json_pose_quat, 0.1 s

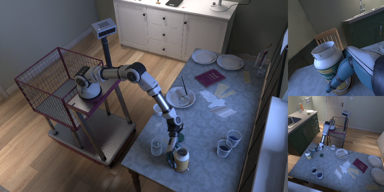R 1059 -275 816, 74 -31 -60, -37 -93 2, 96, tips 15 -10 124, 21 101 126, 3 102 126, -13 101 122. Camera 1238 -916 2028, -37 60 -71, 88 48 -6
{"arm": {"position": [1.059, -0.275, 0.816], "rotation": [0.093, 0.879, -0.163, 0.438], "gripper": 0.096, "thumb": [0.015, -0.010, 0.124], "index": [0.021, 0.101, 0.126], "middle": [0.003, 0.102, 0.126], "ring": [-0.013, 0.101, 0.122]}}

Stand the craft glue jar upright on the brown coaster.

{"arm": {"position": [1.057, -0.273, 0.818], "thumb": [0.015, -0.015, 0.122], "index": [0.021, 0.110, 0.123], "middle": [0.003, 0.107, 0.126], "ring": [-0.012, 0.107, 0.122]}}
